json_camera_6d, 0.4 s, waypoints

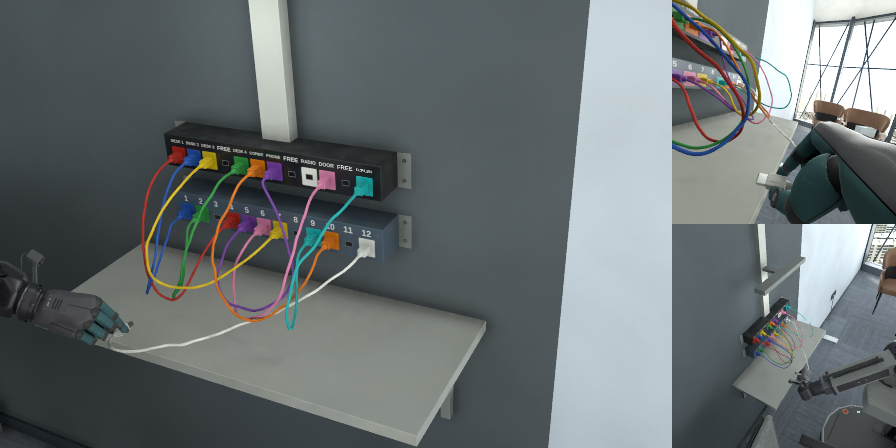R -379 182 1359, 57 53 62, 78 -14 -60, 0, tips 15 35 122, 16 59 122, 7 33 70, -8 29 64, -17 31 57. Base. Camera 820, -5 -89 -46
{"arm": {"position": [-0.379, 0.182, 1.359], "rotation": [0.234, -0.835, 0.498, 0.785, -0.140, -0.604], "gripper": 0.000, "thumb": [0.015, 0.035, 0.122], "index": [0.016, 0.059, 0.122], "middle": [0.007, 0.033, 0.070], "ring": [-0.008, 0.029, 0.064], "little": [-0.017, 0.031, 0.057]}, "base": [0.000, 0.000, 0.000]}

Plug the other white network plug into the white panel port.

{"arm": {"position": [-0.315, 0.139, 1.308], "rotation": [0.627, -0.665, 0.407, 0.653, 0.163, -0.740], "gripper": 0.000, "thumb": [0.020, 0.058, 0.112], "index": [0.021, 0.036, 0.113], "middle": [0.007, 0.033, 0.070], "ring": [-0.008, 0.029, 0.063], "little": [-0.016, 0.031, 0.057]}, "base": [0.000, 0.000, 0.000]}
